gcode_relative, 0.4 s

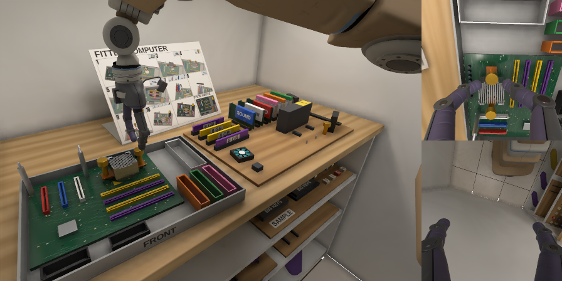R 404 -243 379, 0 0 -100, 0 100 0, 126, tips 0 -74 146, 0 74 147. L -65 733 96, 0 1 -100, -24 -97 -1, 31, tips 0 25 146, 0 -23 147. Base. Camera -356 288 378, 70 53 -49, 61 -79 2

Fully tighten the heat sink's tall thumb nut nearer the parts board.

T2 G91 G1 X0.3 Y0.0 Z-0.9 A0.1 B-0.1 C1.0 S31.1
